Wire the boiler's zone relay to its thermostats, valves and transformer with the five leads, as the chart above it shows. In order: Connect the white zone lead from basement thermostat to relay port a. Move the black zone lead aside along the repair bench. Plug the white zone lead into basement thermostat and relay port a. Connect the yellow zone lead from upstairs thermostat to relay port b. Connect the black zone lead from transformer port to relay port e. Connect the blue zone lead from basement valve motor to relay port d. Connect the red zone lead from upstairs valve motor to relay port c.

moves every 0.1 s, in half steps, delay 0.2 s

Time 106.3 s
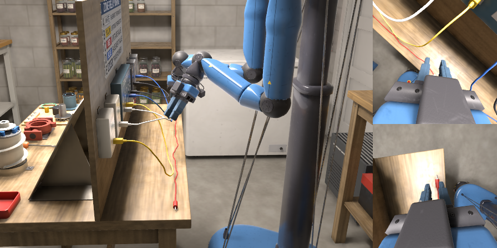C520 R488637698490593536599507511022e571590655 L486615577451579464441500581027e572590546

R503502500500502500500 L501502499
hold
R500500500
hold
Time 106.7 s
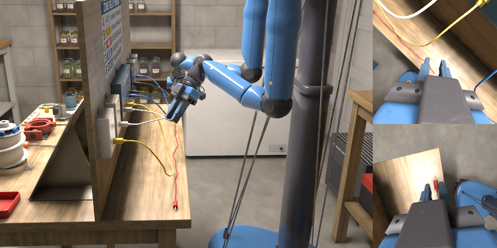C520 R489639699493593536600506504022e569590655 L487617576451579463439500580027e573590545

hold
R500520497501504499500
R500538494500506497500
R498540496
R499532499500502500500
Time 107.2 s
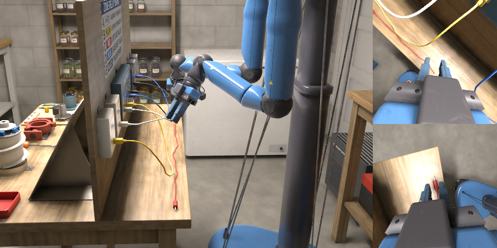C520 R489640699494593536600505503022e569590655 L487617576451579463440500580027e573590545

R500518500
R500504500
hold
R500502500500500500478
